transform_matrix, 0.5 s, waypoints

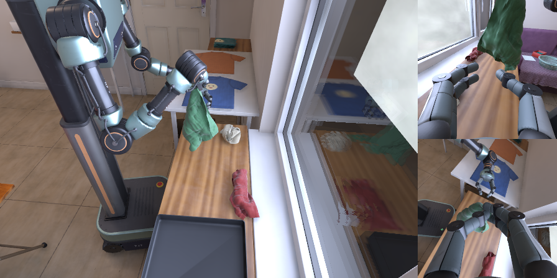R 404 -101 392, 15 74 -66, 92 14 36, 0, tips 0 -1 143, 12 0 146, -12 4 147. L 444 90 170, 5 -98 -18, -100 -5 0, 30, tips 0 24 146, 12 -23 147, -12 -23 147. Base. Camera 328 -932 846, 11 74 -66, 99 -14 1
right matrix: -0.364 0.920 0.145 0.404 0.659 0.144 0.739 -0.101 0.659 0.364 -0.658 0.392; gripper: 0.000; thumb: 0.000 -0.001 0.143; index: 0.012 0.000 0.146; middle: -0.012 0.004 0.147
left matrix: 0.010 -0.999 0.045 0.444 -0.175 -0.046 -0.983 0.090 0.984 0.002 -0.176 0.170; gripper: 0.030; thumb: 0.000 0.024 0.146; index: 0.012 -0.023 0.147; middle: -0.012 -0.023 0.147
base: 0.000 0.000 0.000

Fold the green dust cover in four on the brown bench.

right matrix: -0.619 0.771 0.147 0.404 0.595 0.338 0.729 -0.103 0.513 0.539 -0.668 0.393; thumb: 0.000 0.024 0.126; index: 0.012 -0.022 0.132; middle: -0.012 -0.022 0.132
